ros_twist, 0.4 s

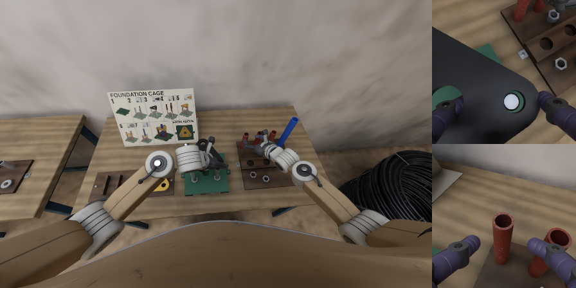R 502 -213 141, 79 25 -56, 31 -95 0, 48, tips 0 -33 146, 0 32 147. L 378 -30 179, 37 -33 -87, -49 -86 13, 63, tips 0 41 146, 0 -39 147. Base. Head -5 57. Camera 85 -8 774, 54 -5 -84, -9 -100 0

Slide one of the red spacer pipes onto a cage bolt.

right_twist: {linear: {x: 0.000, y: 0.000, z: 0.000}, angular: {x: 0.00, y: 0.00, z: 0.00}}
right_gripper: {position: 0.048}
right_thumb: {thumb_x: 0.000, thumb_y: 0.000, thumb_z: 0.000}
right_index: {index_x: 0.000, index_y: 0.000, index_z: 0.000}
left_twist: {linear: {x: -0.001, y: -0.001, z: -0.024}, angular: {x: 0.00, y: 0.00, z: 0.00}}
left_gripper: {position: 0.048}
left_thumb: {thumb_x: 0.000, thumb_y: 0.000, thumb_z: 0.000}
left_index: {index_x: 0.000, index_y: 0.000, index_z: 0.000}
cmd_vel: {linear: {x: 0.000, y: 0.000}, angular: {z: 0.000}}
head: {pan: 0.00, tilt: 0.00}
